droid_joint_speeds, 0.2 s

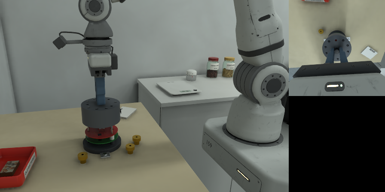R joints 10 12 116 0 51 -9, 487 -77 135, 0 0 -100, -2 -100 0, 17. Torso joints 484. Base. Camera 551 519 343, -28 -90 -32, -96 29 1

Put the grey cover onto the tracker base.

[0.00, 0.15, 0.16, 0.00, -0.31, 0.00, 0.91, 0.000, 0.000, 0.000, 0.00]
